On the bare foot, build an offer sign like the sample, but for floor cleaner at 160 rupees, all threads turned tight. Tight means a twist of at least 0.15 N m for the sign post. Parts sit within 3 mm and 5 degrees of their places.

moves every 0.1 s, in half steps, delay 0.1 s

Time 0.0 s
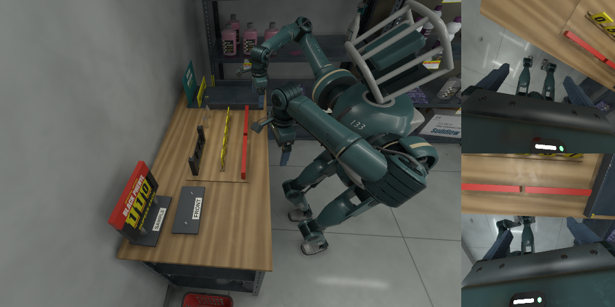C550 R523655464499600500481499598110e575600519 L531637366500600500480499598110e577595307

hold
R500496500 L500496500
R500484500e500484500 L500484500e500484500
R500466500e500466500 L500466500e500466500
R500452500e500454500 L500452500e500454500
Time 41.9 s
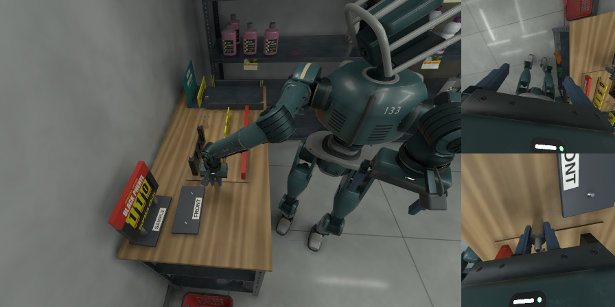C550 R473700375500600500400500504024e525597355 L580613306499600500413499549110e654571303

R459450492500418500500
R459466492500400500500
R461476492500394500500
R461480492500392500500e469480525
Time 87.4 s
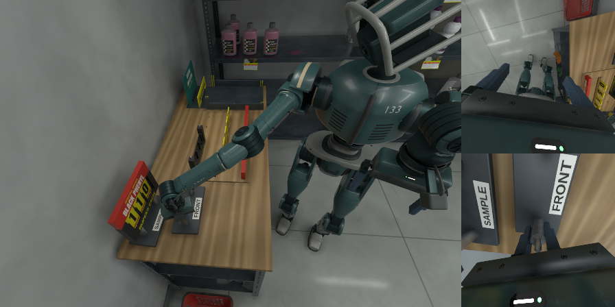C550 R443702335500600500598500519024e507623364 L580613307499600500413500549110e654570303

R500500500500614498500
R500500500500614498500
R500500500500614498500
R500500500500614498500
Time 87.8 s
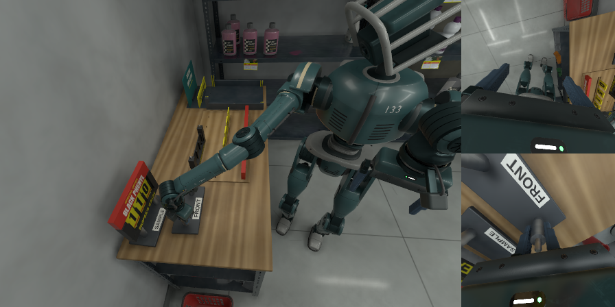C550 R443702335500600500580500440024e508624364 L580613307499600500413499549110e654570303

R500500500498614498500
R500500500498614498500
R500500500498614498500
R500500502498614500500
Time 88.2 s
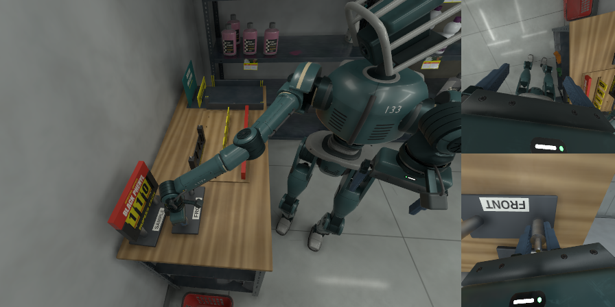C550 R443702335500600500509500400024e508625364 L580613307499600500413500549110e654570303

R500500502498616498500
R500500502498616498500
R500500502498614500500
R500500502498614500500
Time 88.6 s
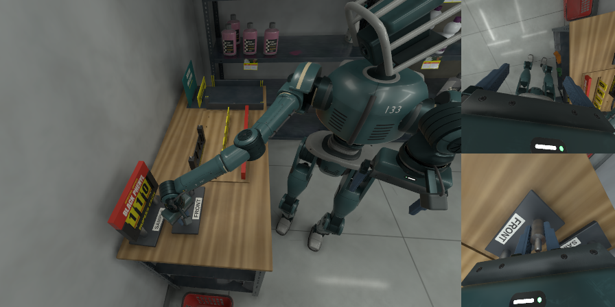C550 R443702335500600500432500427024e509626363 L580613306499600500413500549110e654570303

R500500502498614500500
R500500502498614500500
R500500502498614500500
R500500502498614500500
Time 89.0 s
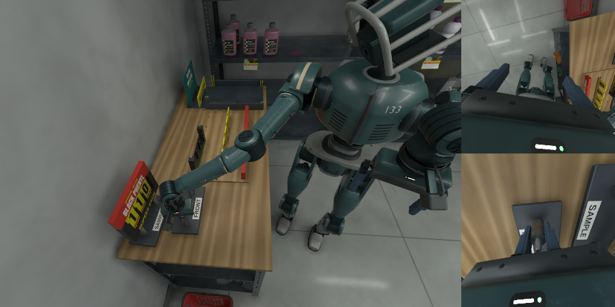C550 R443702335500600500400500501024e509626363 L580613306499600500413500549110e654570303

R500500502498614500500
R500500502500608500510
R500500502500568500508
R500500500500526500500
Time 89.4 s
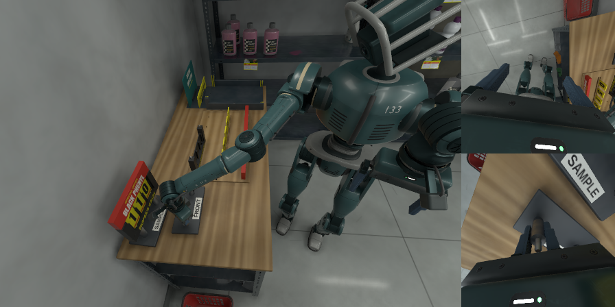C550 R443702335500600500433500574026e509627363 L580613306499600500413500549110e654570303

hold
R500500500500492500500
R500500500498450500500
R500500498498406500500e500492500
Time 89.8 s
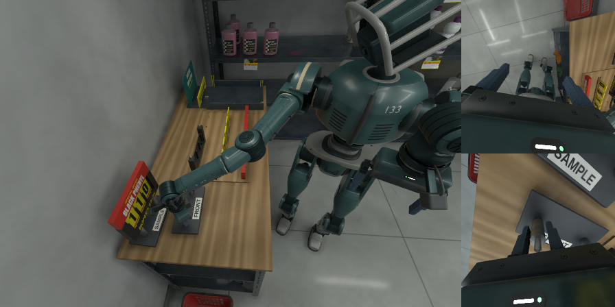C550 R443702335500600500440500580032e509627363 L580613307499600500413500549110e654570303

R500500498500384500500
R498500500500380502500
R500500502500380500500
R500500500500380500500
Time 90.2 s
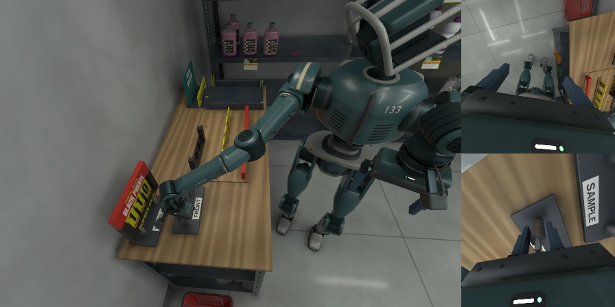C550 R443702335500600499401500516032e509626363 L580613307499600500413499549110e654570303

R500500500500380500500
R500500500500380502500
R500500500500378502500
R502500500500380500500
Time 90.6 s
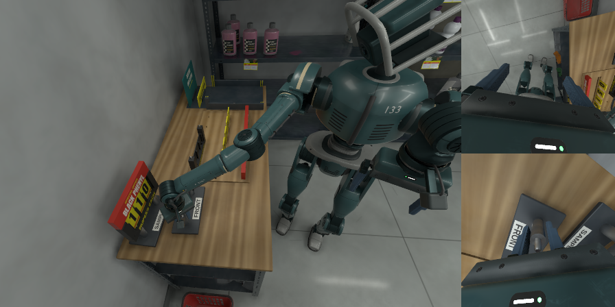C550 R443702335500600499425499434032e509626363 L580613307499600500413500549110e654570303

R500500500500380500500e496494504
R500500500500380500500
R500500500500378500500
R500500500500380500500
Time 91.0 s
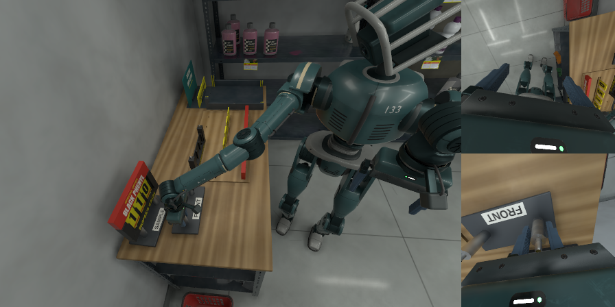C550 R443702335501600499503499400032e508625364 L580613307499600500413500549110e654570303

R500498500500380500500
R500498500500380500500
R500500500498378500500
R500500500498380500500
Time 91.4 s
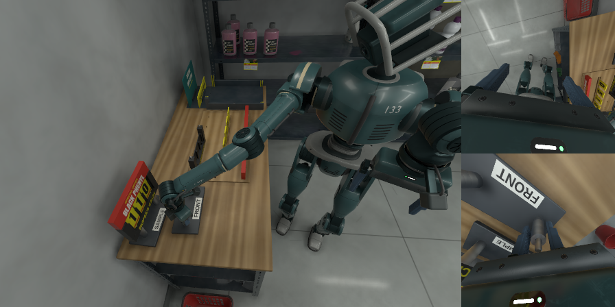C550 R443702335501600500579499439032e507625364 L580613307499600500413500549110e654570303

R500500500500380500500e496490504
R500500500500380502500
R498500500500380500500
R500500502500380500500
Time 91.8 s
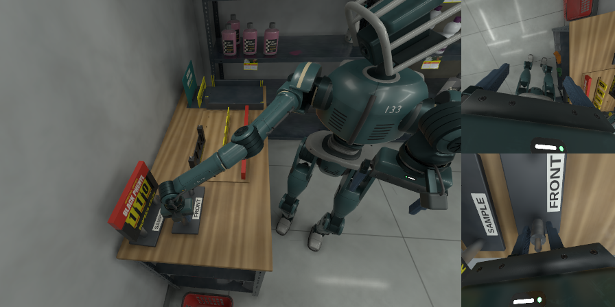C550 R443702335500600500597500522032e507623364 L580613307499600500413500549110e654570303

R500500502500378500500
R500500498500378500500
R500500500500380500500
R500500500500388500500
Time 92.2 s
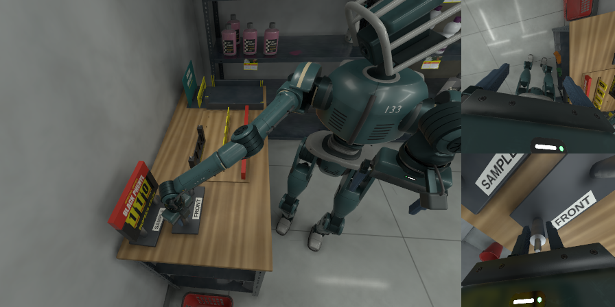C550 R443702335500600500544500590032e507622365 L580613307499600500413500549110e654570303

R500500500500428500500
R500500500500472500500
hold
hold
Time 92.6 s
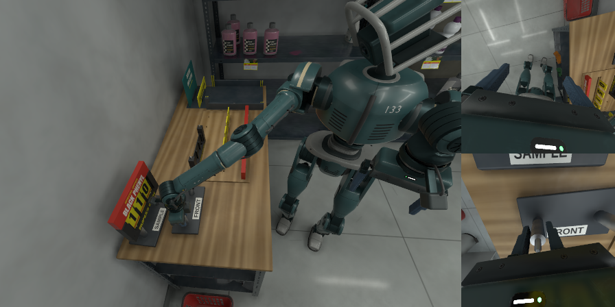C550 R443702335500600500492500600032e506622365 L580613307499600500413500549110e654570303

R500500500500500500468
hold
hold
hold
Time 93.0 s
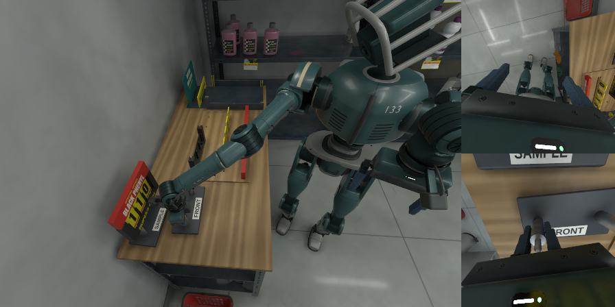C550 R443702335500600500491500600025e506622365 L580613307499600500413500549110e654570303

R500500500500510500500
R500500500500550500500
R500500502500594500500
R500500502500616500500
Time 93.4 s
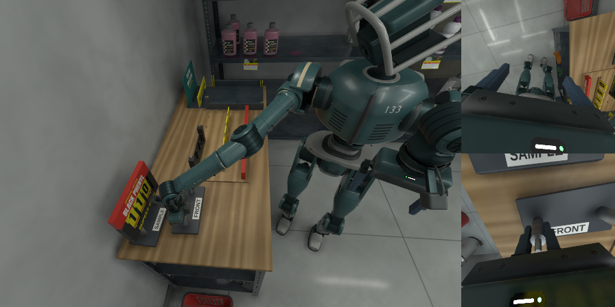C550 R443702335500600500506500600024e506622365 L580613307499600500413500549110e654570303

R500500500500620500500
R500500500500620500500
R500500500500620500500
R500500500500620498500
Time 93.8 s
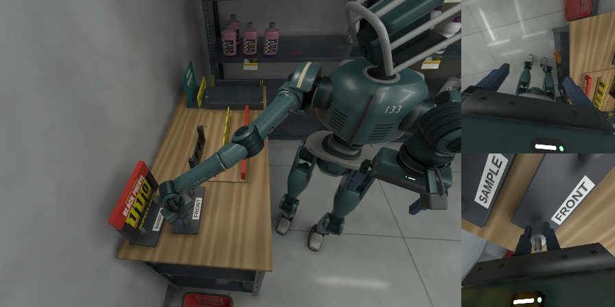C550 R443702335500600500580500560024e507623364 L580613307499600500413500549110e654570303

R500500500500622498500
R500500500500622500500
R500500500500620500500
R500500500500620498500
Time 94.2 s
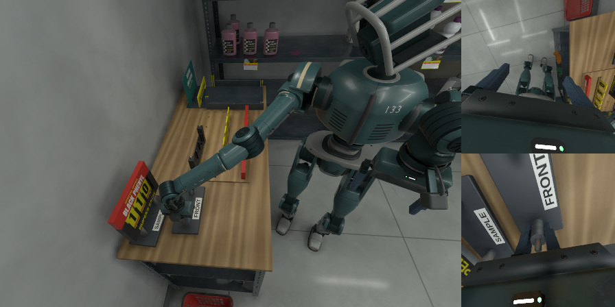C550 R443702335500600500597500476024e507624364 L580613307499600500413500549110e654570303

R500500500500622500500
R500500500500622500500
R500500500500620500500
R500500500500620500500
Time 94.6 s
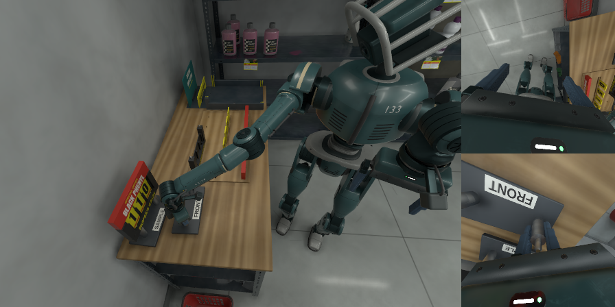C550 R443702335500600500543500410024e508625364 L580613307499600500413500549110e654570303

R500500500498620500500
R500500500498620500500
R500500500498620500500
R500500500500620500500
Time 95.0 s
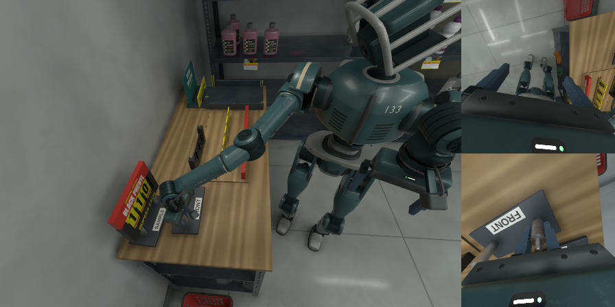C550 R443702335500600500458500409024e509625363 L580613306500600500413500549110e654570303

R500500500500622500500
R500500502498622500500
R500500502500620500500
R500500502500620500500
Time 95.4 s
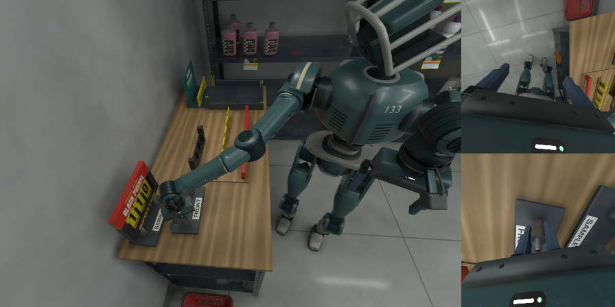C550 R443702335500600499403500475024e509626363 L580613306500600500413500549110e654570303

R500500502500622500500
R500500502500622500500
R500500502500612500510
R500500502500572500508
